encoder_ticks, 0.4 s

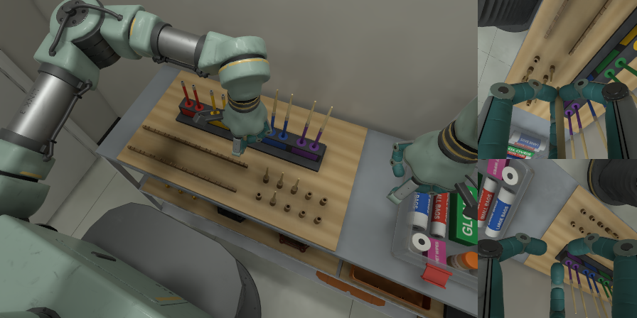R joints 108 59 -90 102 -124 129 81, 460 -348 1091, 0 1 -100, -13 99 1, 29, tips 0 -23 132, 20 11 132, -19 11 132. L joints 103 11 -93 98 -111 106 119, 447 -19 1034, 0 0 -100, 40 92 0, 4, tips 0 11 132, 8 -4 131, -8 -5 131. Torso joints 369. Base. Camera 161 -168 1565, 40 24 -89, 45 -89 -4
3277,2722,1028,3212,637,3520,2965,29,0,-23,132,20,11,132,-19,11,132,3222,2178,993,3168,782,3259,3406,4,0,11,132,8,-4,131,-8,-5,131,369,0,0,2048

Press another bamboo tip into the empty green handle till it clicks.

3276,2722,1028,3210,637,3519,2963,29,0,-23,132,19,12,132,-19,11,132,3285,2249,941,2958,814,3318,3236,0,0,8,129,4,-2,128,-4,-1,128,369,0,0,2048
